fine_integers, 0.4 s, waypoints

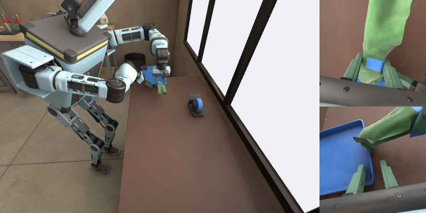R 419 227 25, 62 33 -72, 47 -88 0, 32. L 510 180 82, 0 0 -100, -94 -35 0, 42. Base. Camera 738 -664 634, -20 73 -65, 96 29 3
41870,22688,2468,-26677,-6747,-10871,3213,50994,17982,8180,-25788,17911,48,4193,0,0,0

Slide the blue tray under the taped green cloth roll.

41858,22687,2470,-26664,-6754,-10880,129,50960,17971,8378,-25776,17901,68,3222,3,-10,-1
